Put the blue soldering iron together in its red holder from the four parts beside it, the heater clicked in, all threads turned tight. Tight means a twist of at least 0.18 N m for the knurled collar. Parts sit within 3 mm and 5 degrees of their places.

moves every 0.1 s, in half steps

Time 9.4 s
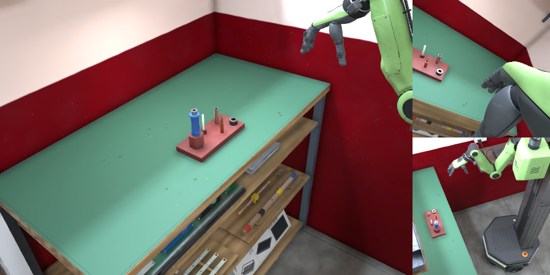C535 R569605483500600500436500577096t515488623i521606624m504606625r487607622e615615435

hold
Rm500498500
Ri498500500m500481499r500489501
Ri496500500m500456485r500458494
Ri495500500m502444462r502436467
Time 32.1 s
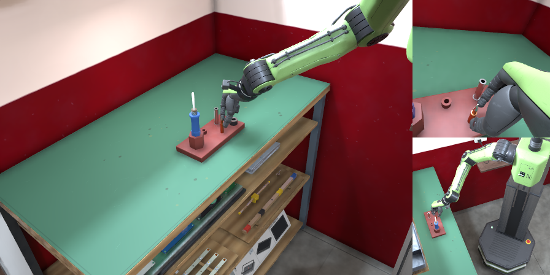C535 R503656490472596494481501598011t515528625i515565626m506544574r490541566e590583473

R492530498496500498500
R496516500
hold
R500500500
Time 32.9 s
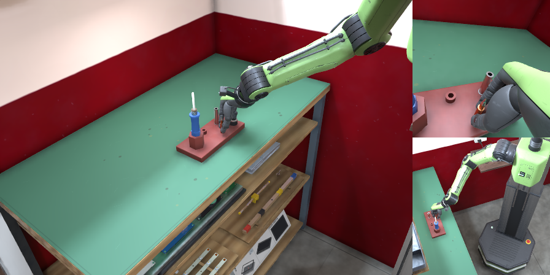C535 R502662489472596491481503598002t515534625i516559626m506544574r490541566e588586470

Rt500506499i501493499
Rt500502499i500496499
Rt500507498i501493498m500500498r500500499
Ri501492497m500500497r500500497
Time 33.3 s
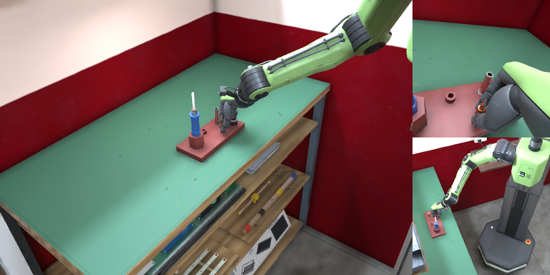C535 R502662489472596491481503598000t515535625i516556626m506544574r490541566e588586470

Rt500508498i501492497m500500497
Rt501508498m500500497r500500497
Rm500500497r500500497
Rm500500497
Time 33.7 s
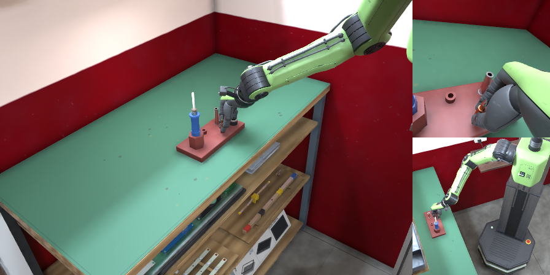C535 R502662489472596491481503598000t515535625i516556626m507544569r490541561e588586470

Rm500500497r500500497
R500496500
R500482498502500502500m500500497r500501498
R500464498504500502500
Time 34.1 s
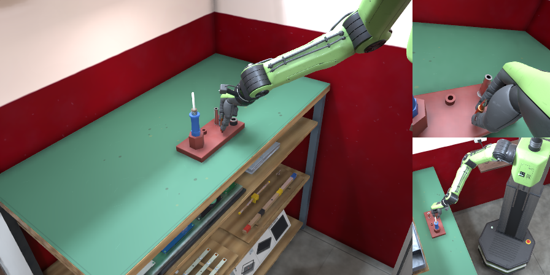C535 R502659489472596492481502598000t515535625i516556626m507544566r490541559e589585471

R496454494506504502500t501506498i501493498r500501499
R490446491506508502500t501505499i501495499m500500501r500500501
R481434483506512500500
R473422477506518500500i501494498m500500502
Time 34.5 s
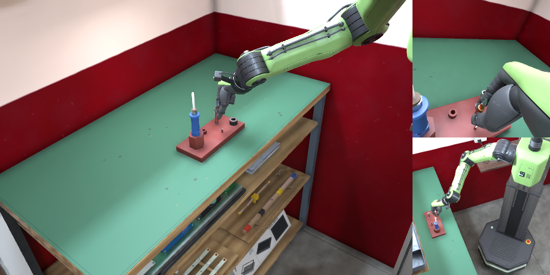C535 R499646487471596499488498599000t516535625i516556626m507544566r490541559e588581474

R471416473506520500500r500500501
R471414473506520500500
R471414475504520500500t500507498
R469416476500520500500i501494498
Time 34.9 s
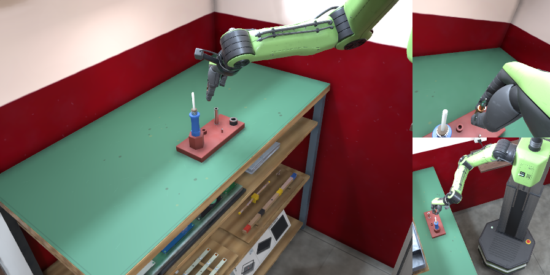C535 R492627481471595507504494600000t516535625i516556626m507544567r490542560e579583473

R465424472496522500500t500508497i501493498m500500499r500500499
R460436470492520500500i501492498
R461464472488516501500
R467492478488512501500t500507498m500500499r500501499
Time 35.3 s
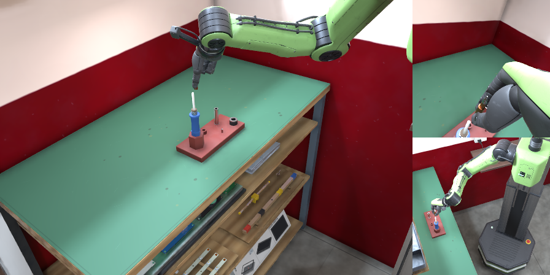C535 R484616475471596504518501598000t515536624i516556626m507544566r490542559e565587466

R481502487492506502500
hold
hold
hold
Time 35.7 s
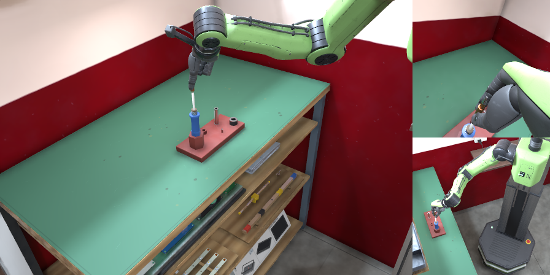C535 R483616474471596502519504598000t515536624i516556626m507544566r490543558e562588464

R500500498
R498500498500496498500
R498502498502490496500
R500502500502486496500
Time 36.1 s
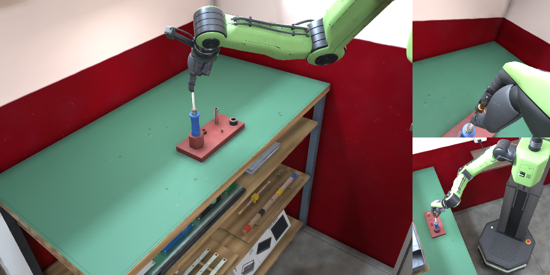C535 R482617474472596502514502599000t515535624i516556626m507544566r490543558e562588464

R500504500504486496500
R500506498502488498500
R500508498500492500500
R500508500500496500500
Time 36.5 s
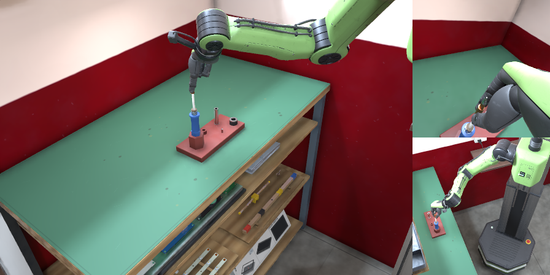C535 R482618474473596501507501600000t515535624i516556626m507544566r490543558e564588465

R500508500500498500500
R500508500500498500500
hold
hold
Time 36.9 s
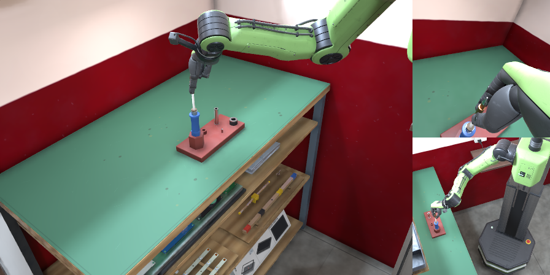C535 R482619473473596501505501600000t515535624i516556626m507544566r490543558e564588465

hold
R500494500500504498500
R500484500500508498500
R500486500500506500500
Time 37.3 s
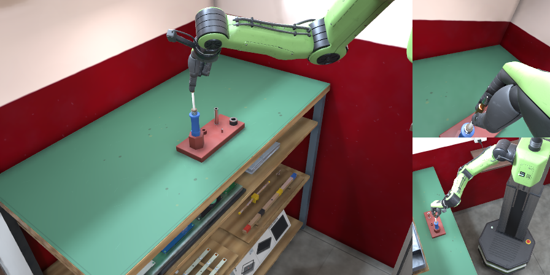C535 R482617474474597501509501600000t515536624i516556626m507544566r490543558e563588465

hold
hold
hold
R500502500502494500500
